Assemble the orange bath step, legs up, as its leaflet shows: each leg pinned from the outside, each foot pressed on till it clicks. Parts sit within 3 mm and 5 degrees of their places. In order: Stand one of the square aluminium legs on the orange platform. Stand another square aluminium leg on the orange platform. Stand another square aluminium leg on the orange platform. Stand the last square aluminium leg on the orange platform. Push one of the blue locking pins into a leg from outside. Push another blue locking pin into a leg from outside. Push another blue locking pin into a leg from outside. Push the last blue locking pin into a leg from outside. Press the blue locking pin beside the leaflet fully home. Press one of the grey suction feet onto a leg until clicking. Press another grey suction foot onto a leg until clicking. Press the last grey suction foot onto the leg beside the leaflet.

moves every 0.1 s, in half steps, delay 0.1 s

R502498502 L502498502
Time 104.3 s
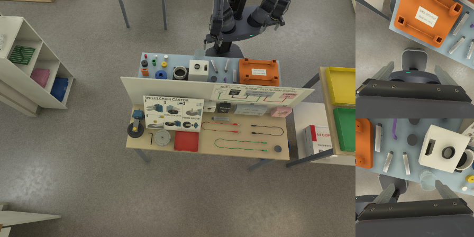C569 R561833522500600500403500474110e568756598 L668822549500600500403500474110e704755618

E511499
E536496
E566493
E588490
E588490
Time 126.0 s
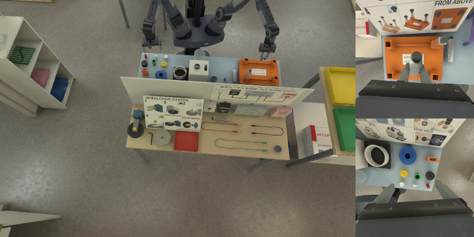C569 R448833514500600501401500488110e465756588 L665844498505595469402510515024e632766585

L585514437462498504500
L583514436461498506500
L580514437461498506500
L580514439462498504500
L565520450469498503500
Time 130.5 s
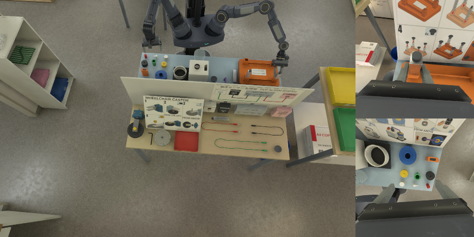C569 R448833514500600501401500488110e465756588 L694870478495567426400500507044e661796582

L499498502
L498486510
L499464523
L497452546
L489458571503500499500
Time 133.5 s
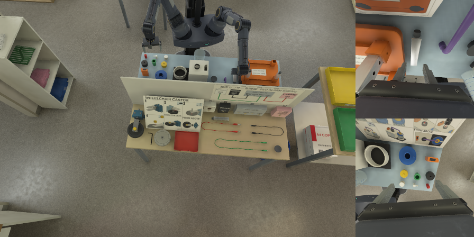C569 R448833514500600501401500488110e465756588 L615879491505588547400500510043e612798537

L503518499
hold
hold
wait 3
L503498503
hold
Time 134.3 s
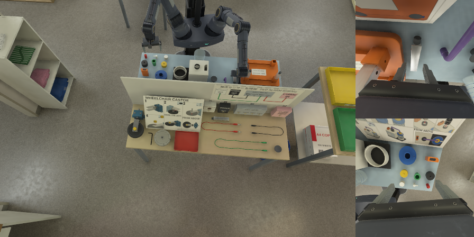C569 R448833514500600501401500488110e465756588 L615881491505588546400500510043e612799536

hold
hold
L500520500
L500540500
L500550500502502501500
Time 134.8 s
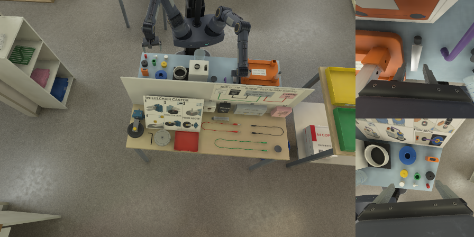C569 R448833514500600501401500488110e465756588 L615886491505588546400500510043e612801535

L500542500
L500526500
hold
hold
hold
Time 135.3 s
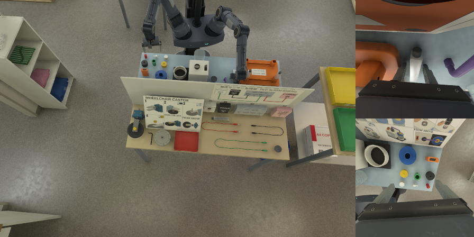C569 R448833514500600501401500488110e465756588 L615891490505588547401500510043e612805534

L499500502500500500460
L499500502500500500460
L499498502500500500460
hold
hold
L501500503498500499470
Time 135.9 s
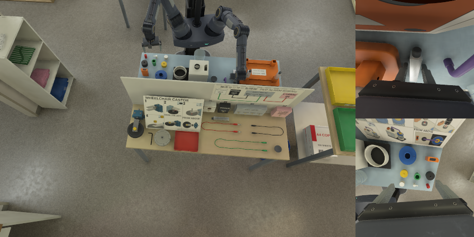C569 R448833514500600501401500488110e465756588 L615891490505588547401500510025e611805534

hold
hold
L502486501
L502458501
L499428504497500501500
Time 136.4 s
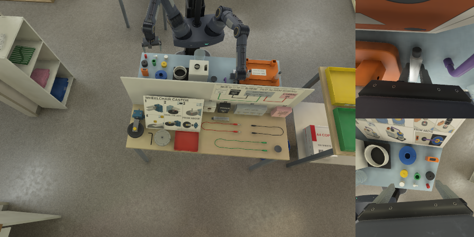C569 R448833514500600501401500488110e465756588 L615888490505588547401500510024e611803534

L495410507496500500500
L492402510493500502500
L487396512489500502500
L495400517482500502500e513424559
L509402521474502501500e522416575
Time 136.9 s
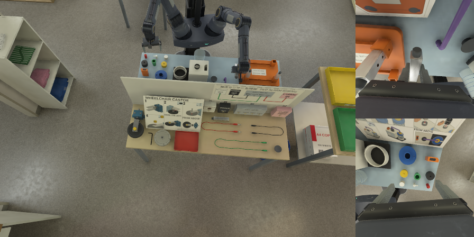C569 R448833514500600501401500488110e465756588 L613863493504592538401500511024e612785545

L535424525470502501500
L557456524465500501500
L575482523463500503500
L584492522463502503500
L586496523463502503500
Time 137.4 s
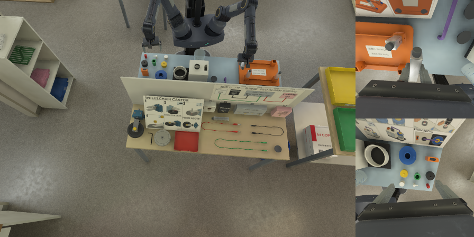C569 R448833514500600501401500488110e465756588 L626853498504599511401502511024e622769568

L586498523463502503500
L584496522461502502500
L584496520461502500500
L584496522463500501500
L586496523463500503500
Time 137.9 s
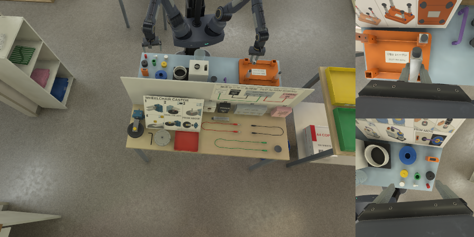C569 R448833514500600501401500488110e465756588 L650852504502596473401505511024e629763588

L584494522463502503500
L584494522463502503500
L583494524461502502500
L583494524461502500500
L583490524463502501500
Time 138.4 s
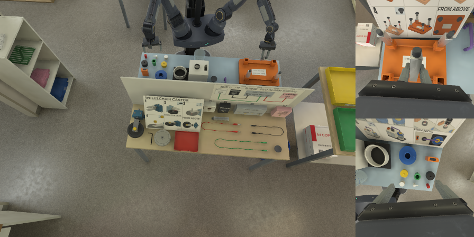C569 R448833514500600501401500488110e465756588 L672851509500581442401507511024e634764600

L583492524463502503500
L585492525461502502500
L585492525461500500500
L567502520468500500500
L540522513480500501500
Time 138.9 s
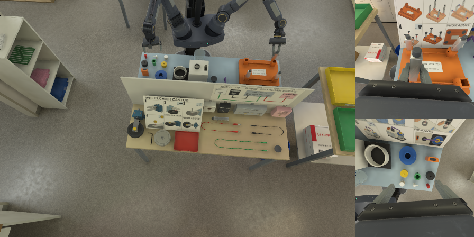C569 R448833514500600501401500488110e465756588 L692850515499561421401509509024e646771606

L517526507491500501500
L505514504496500499500
hold
L497498501
hold
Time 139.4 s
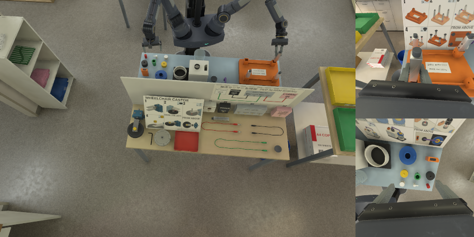C569 R448833514500600501401500488110e465756588 L696854516498555417401510508024e649775607

hold
hold
L497498503
hold
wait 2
L497506501
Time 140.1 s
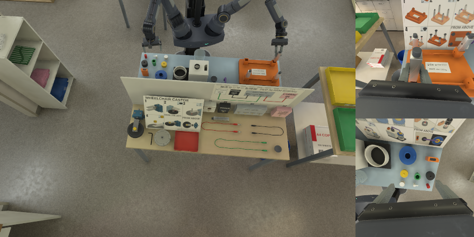C569 R448833514500600501401500488110e465756588 L696854516499556417401510508024e649775606

L497512501
L497514501
L497512501
L497508501497500501500
L497504501497500503500
